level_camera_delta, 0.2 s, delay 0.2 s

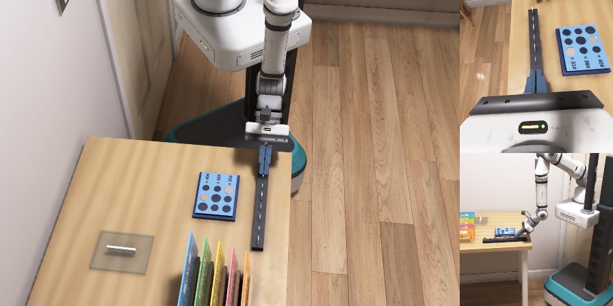R 92 1087 811, -7 68 -73, -100 0 10, 1. Base. Camera 1123, 0 78 62, 100 0 0

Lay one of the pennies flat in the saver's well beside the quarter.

R499492499502499502499
